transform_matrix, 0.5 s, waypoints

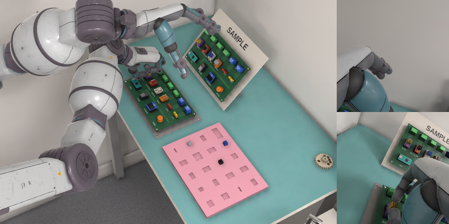R 883 -26 852, 13 -3 -99, 84 -52 13, 3, tips 24 41 132, 27 76 135, 9 53 83. L 709 -326 1266, 21 -72 -66, -97 -10 -21, 119, tips 21 14 152, 30 -130 154, 6 -130 154. Base. Camera 35 -747 1988, 51 38 -77, 60 -80 0
right matrix: 0.520 0.844 0.135 0.883 0.853 -0.521 -0.030 -0.026 0.045 0.130 -0.990 0.852; gripper: 0.003; thumb: 0.024 0.041 0.132; index: 0.027 0.076 0.135; middle: 0.009 0.053 0.083
left matrix: -0.085 -0.973 0.214 0.709 -0.686 -0.099 -0.721 -0.326 0.722 -0.208 -0.659 1.266; gripper: 0.119; thumb: 0.021 0.014 0.152; index: 0.030 -0.130 0.154; middle: 0.006 -0.130 0.154
base: 0.000 0.000 0.000

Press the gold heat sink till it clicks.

right matrix: 0.517 0.854 0.065 0.873 0.853 -0.520 0.050 -0.020 0.077 0.030 -0.997 0.865; gripper: 0.005; thumb: 0.024 0.041 0.133; index: 0.026 0.077 0.136; middle: 0.009 0.054 0.092
left matrix: -0.085 -0.973 0.214 0.709 -0.686 -0.099 -0.721 -0.326 0.722 -0.208 -0.659 1.265; thumb: 0.021 0.013 0.152
base: 0.001 0.000 0.000
